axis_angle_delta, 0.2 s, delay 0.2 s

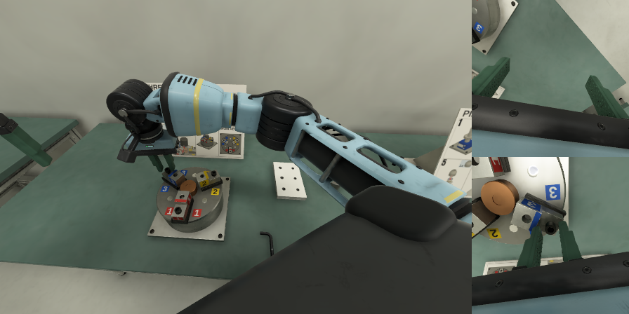R 559 19 146, 1 0 -100, 36 93 0, 25. L 514 252 303, -1 0 -100, 0 100 0, 110. Base. Head -26 46. Camera 188 -35 508, 63 -30 -72, -44 -90 0

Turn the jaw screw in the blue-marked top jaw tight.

right position: 0.0 0.0 -0.6; rotation: -0.01 0.00 1.00 55.5
left position: 0.0 0.0 0.0
base: 0.0 0.0 0.0
head: 0.1 -0.1
